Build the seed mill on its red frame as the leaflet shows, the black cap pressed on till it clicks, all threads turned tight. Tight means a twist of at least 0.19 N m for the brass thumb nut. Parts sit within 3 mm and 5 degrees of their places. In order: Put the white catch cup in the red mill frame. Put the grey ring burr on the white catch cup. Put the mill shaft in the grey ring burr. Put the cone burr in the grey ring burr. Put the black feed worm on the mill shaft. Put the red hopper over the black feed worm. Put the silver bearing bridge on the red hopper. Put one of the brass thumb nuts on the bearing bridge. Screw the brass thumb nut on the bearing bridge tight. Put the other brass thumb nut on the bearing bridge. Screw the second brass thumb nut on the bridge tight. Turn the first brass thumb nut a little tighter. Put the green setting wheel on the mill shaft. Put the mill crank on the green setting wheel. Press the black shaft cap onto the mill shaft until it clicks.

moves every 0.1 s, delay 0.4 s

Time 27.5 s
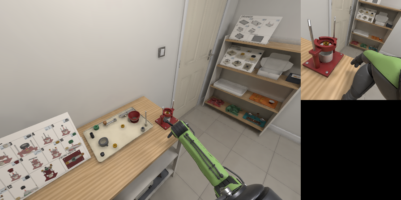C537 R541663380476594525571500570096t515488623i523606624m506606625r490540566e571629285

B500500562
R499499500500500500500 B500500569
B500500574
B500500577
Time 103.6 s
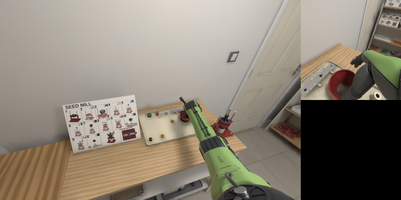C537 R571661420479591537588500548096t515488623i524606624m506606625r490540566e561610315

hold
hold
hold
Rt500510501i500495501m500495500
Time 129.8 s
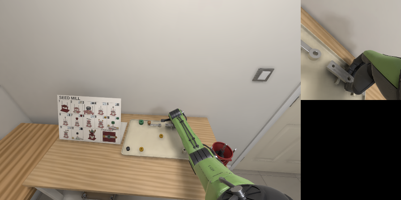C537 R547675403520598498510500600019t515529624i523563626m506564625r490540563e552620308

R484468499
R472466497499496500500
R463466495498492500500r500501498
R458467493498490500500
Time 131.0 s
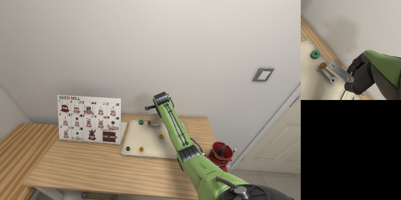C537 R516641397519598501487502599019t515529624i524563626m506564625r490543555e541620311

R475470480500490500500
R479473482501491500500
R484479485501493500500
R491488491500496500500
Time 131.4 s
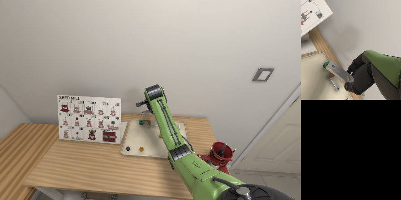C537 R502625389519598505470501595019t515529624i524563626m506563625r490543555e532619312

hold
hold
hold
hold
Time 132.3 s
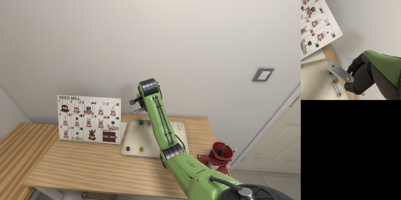C537 R494615382518598508458500591019t515529624i524563626m506564625r490543555e524617312

R505496496 B463502442
B458502434
B457503431
B458503433
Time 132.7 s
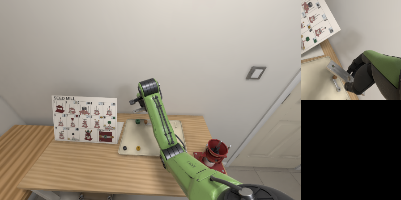C538 R495615382518598508458501591019t515529624i524563626m506564625r490543555e525617311

B462502440
B468502452
B477501464
B487501481
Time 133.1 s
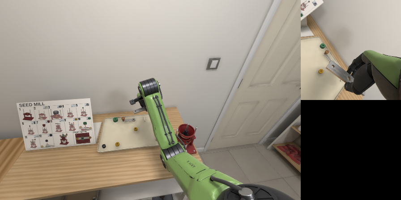C537 R494615382518598508458500591019t515529624i524563626m506564625r490543555e524617312

R497502502 B497500489
R496502503 B502500481
R499501502 B504500464
B504500453
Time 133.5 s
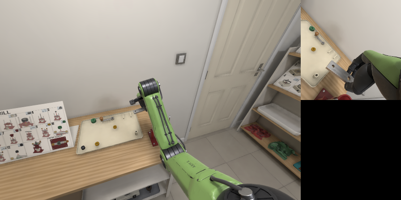C537 R494614382518598508458500591019t515529624i524563626m506563625r490543555e523617313

B504500456
B503500471
hold
R496500500
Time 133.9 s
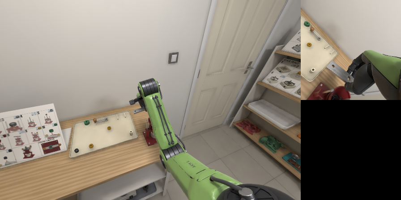C537 R495615382518598508458500591019t515529624i524563626m506564625r490543555e525617312

hold
hold
hold
hold
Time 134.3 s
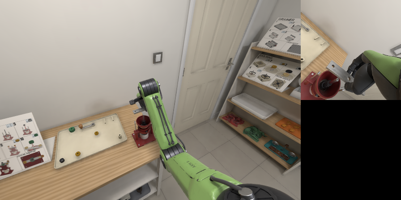C537 R494615382518598508458500591019t515529624i524563626m506563625r490543555e523617312

hold
hold
hold
hold
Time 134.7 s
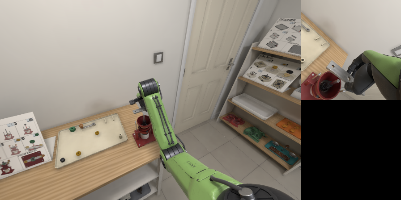C537 R494615382518598508458500591019t515529624i524563626m506563625r490543555e523617312

R499508500
R498516500501501501500
R498518500
R499515500
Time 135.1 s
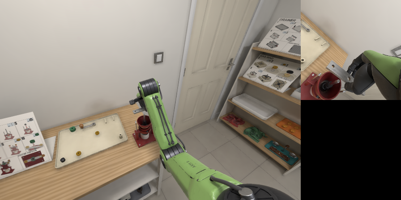C537 R494615382518598508458500591019t515529624i524563626m506563625r490543555e524617312

R500509500500500500500
hold
hold
hold
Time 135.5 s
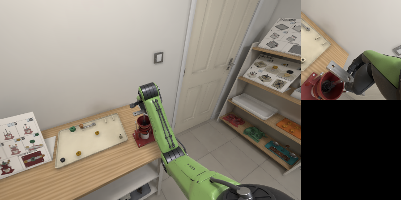C537 R494620382517598509459499591019t515529624i524563626m506563625r490543555e525620310

R499499499
R498500499500499500500
R498502499
R499503499
R500503500
R500503500
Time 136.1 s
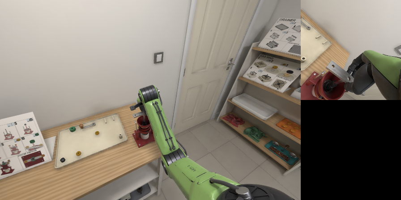C537 R494622382517598509459499591019t515529624i524563626m506563625r490543555e525621309

R500503500
R500504500
R500505500
R500505500
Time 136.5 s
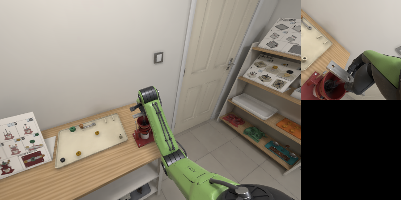C537 R493623382517598509458499591019t515529624i524563626m506563625r490543555e525621308

R500504500
hold
hold
hold
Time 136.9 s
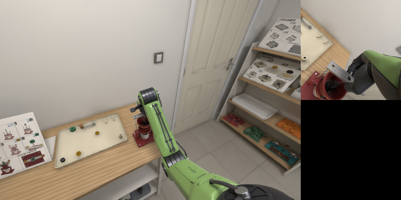C537 R493625382517598509458499591019t515529624i524563626m506563625r490543555e526622307

R499504499
R499509499
R500510499
R500508500
hold
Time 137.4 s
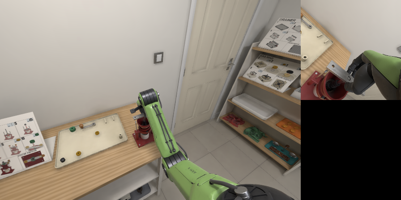C537 R493626382517598509458499591019t515529624i524563626m506563625r490543555e526623307

hold
Rt503520494i497488496m500492497
hold
R499500500
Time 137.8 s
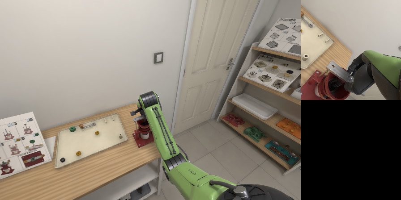C537 R493630382516598509458499591019t515529624i524563626m506563625r490543555e526624305

R500501500499500500500
R500502500499500499500
R500503500
R500504500
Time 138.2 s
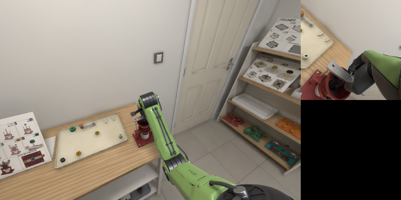C537 R493631382516598509458499591019t516529624i523563626m507563625r490543555e527624305

R500504500500500500500
R500503500
R499504500
R499504500
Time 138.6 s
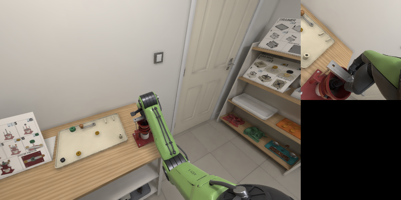C537 R493631382517598508458500591019t516529624i523563626m507563625r490543555e526624305

hold
hold
hold
R500504499500499499500
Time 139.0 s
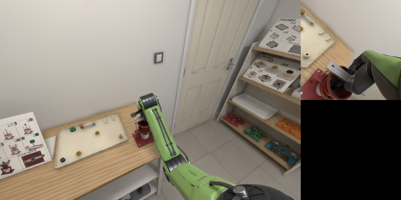C537 R493633382517598508457500591019t516529624i523563626m507563625r490543555e527625304

R500509499500498498500
R499509500499497498500
R499506500
hold
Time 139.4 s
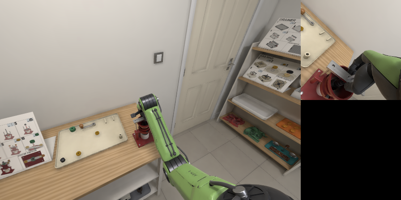C537 R493634382517598508457500590019t516529624i523563626m507563625r490543555e527625304

R500501499t501520493i499489496
hold
hold
R500500500t501515496i499491498m499494498
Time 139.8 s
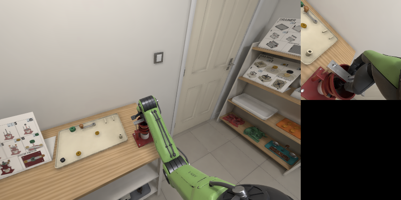C537 R493637382519598507455502589019t516529624i523563626m507563625r490543555e527626303

Rt500505499i500497499m500498499
Rt500499500i500501500m500501500
Rt500498500i500502500m500502500
Rt500497500i499503500m500503500
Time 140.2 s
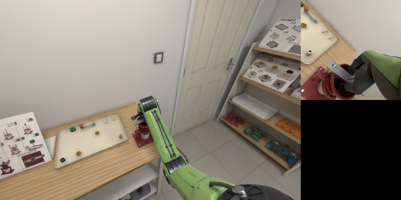C537 R493637382519598507455502589019t515530624i523563625m507564625r490543555e527626303

Rt500496500i499504500m500504500
hold
Rt500498500i501503500r500498504
Rm500501500r500497506
